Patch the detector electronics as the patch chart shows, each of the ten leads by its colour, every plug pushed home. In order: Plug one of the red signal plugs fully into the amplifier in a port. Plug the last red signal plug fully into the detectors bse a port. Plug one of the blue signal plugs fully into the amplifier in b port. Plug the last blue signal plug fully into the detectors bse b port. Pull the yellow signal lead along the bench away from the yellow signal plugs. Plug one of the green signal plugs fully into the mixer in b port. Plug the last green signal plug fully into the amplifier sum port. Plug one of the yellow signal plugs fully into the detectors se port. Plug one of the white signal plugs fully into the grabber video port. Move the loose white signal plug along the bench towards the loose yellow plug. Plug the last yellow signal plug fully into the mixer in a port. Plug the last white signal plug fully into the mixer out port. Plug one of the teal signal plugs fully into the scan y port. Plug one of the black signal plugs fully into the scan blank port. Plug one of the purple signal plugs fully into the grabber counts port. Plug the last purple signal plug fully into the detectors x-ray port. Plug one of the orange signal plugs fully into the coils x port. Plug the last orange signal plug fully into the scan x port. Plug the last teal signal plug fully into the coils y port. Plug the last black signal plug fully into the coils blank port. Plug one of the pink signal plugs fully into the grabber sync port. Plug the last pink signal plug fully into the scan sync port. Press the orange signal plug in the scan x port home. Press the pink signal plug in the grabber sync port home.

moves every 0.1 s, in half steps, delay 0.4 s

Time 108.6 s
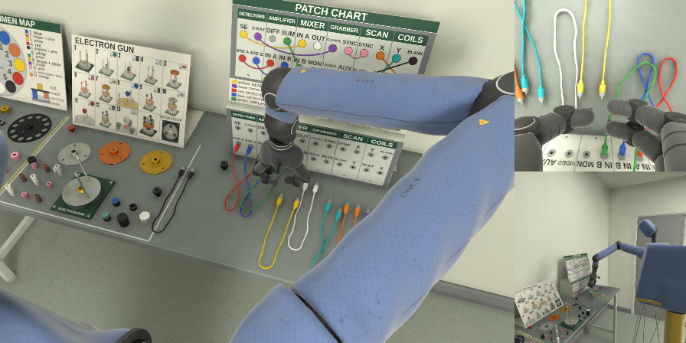C549 R512727433505599516405500530014t500481659i515517660m485518660e584600357

R498532496
R498516499
hold
Rt500499501
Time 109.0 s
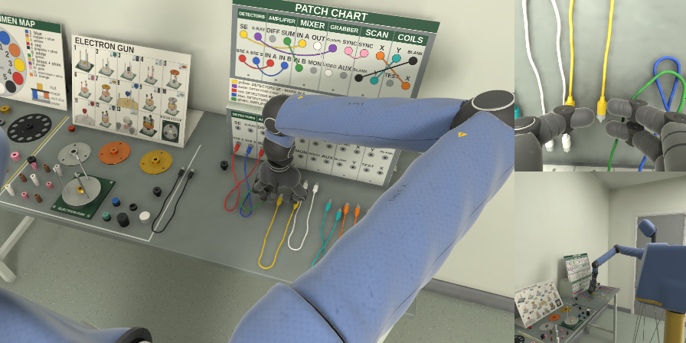C549 R512743433505599516405500530014t500481659i515517660m485518660e583607360

Rt500498501
Rt500503501i500496500m500496500
Rt500504501i500495500m500495500
Rt500504501i500495500m500495500
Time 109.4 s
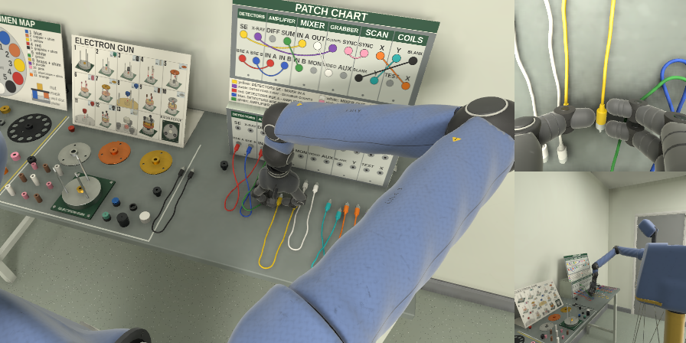C549 R512747433506598516405501530013t500482658i515517660m485518660e582610361

Rt500504501i500495500m500495500
Rt500498501i500495500m500499500
Rt500500499i500499500m500498499
Rt500503498i500498498m500496498
